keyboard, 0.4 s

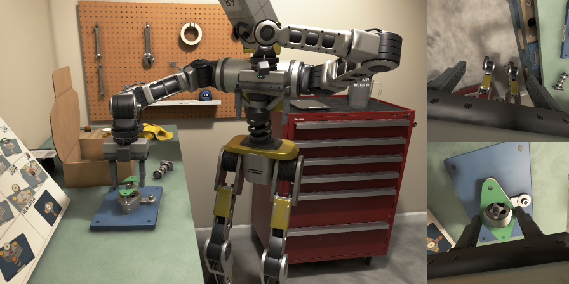R -225 389 833, 0 100 0, 100 0 5, 62. L 126 205 843, 0 100 0, -93 0 38, 110. Base. Camera 472, 0 31 95, 100 -1 0

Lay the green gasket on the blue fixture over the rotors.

R> f4 x3
